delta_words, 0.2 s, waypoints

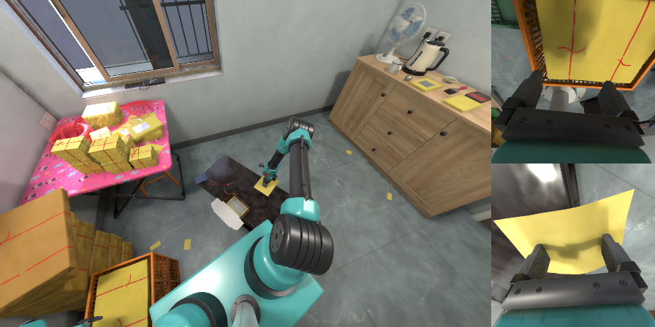R 169 1066 613, -10 99 -13, 60 16 79, 88. L -579 885 -167, 0 100 0, -24 0 97, 94. Camera 1492, 0 81 59, 100 0 0

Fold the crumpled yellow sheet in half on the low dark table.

R left 1 down 5 away 3 tipnear 1 tipleft 1 close 1
